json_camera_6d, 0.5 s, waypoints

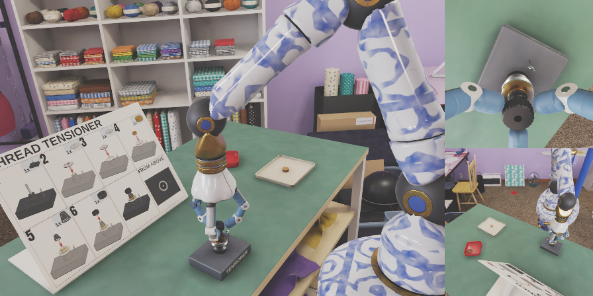R -8 173 785, 8 91 42, 76 21 -61, 30, tips 0 -23 133, 20 12 133, -20 11 132. Base. Camera 565, -7 -91 -42
{"arm": {"position": [-0.008, 0.173, 0.785], "rotation": [0.642, -0.369, 0.672, 0.762, 0.211, -0.612], "gripper": 0.030, "thumb": [0.000, -0.023, 0.133], "index": [0.020, 0.012, 0.133], "middle": [-0.020, 0.011, 0.132]}, "base": [0.000, 0.000, 0.000]}

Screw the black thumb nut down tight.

{"arm": {"position": [-0.008, 0.172, 0.785], "rotation": [0.816, -0.303, 0.492, 0.572, 0.303, -0.762], "gripper": 0.009, "thumb": [0.000, -0.022, 0.133], "index": [0.013, 0.007, 0.133], "middle": [-0.015, 0.008, 0.132]}, "base": [0.000, 0.000, 0.000]}
